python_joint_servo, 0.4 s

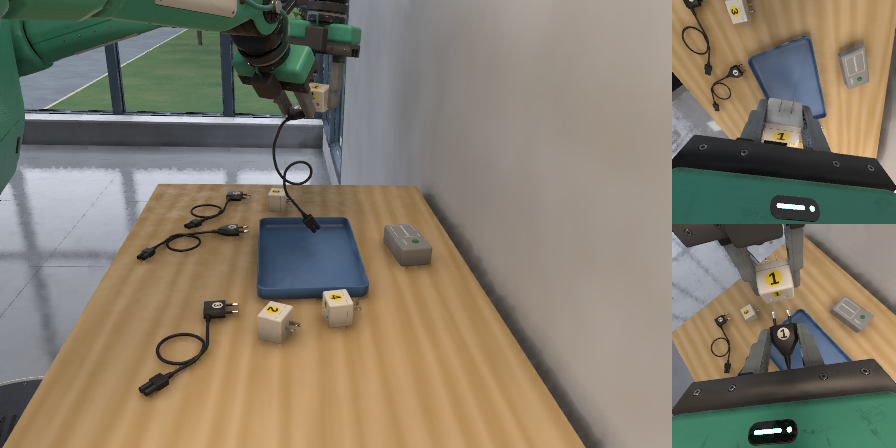R joints -42 127 51 113 115 -40 2, 608 -194 253, 46 50 -73, 73 -68 -1, 33. L joints 109 -9 -94 43 -64 98 -76, 659 -136 254, -10 -9 -99, 76 -65 -1, 39. Torso joints 529. Camera 406 -1026 440, 29 87 -41, 95 -30 4
right.servo_j([-0.737, 2.217, 0.898, 1.966, 2.001, -0.689, 0.034])
right.gripper.move(0.033)
left.servo_j([1.908, -0.164, -1.637, 0.746, -1.121, 1.711, -1.331])
left.gripper.move(0.039)
torso.move(0.529)

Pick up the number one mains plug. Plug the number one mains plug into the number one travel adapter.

right.servo_j([-0.775, 2.221, 0.929, 1.927, 2.045, -0.697, -0.053])
right.gripper.move(0.001)
left.servo_j([1.908, -0.166, -1.637, 0.742, -1.120, 1.714, -1.329])
left.gripper.move(0.000)
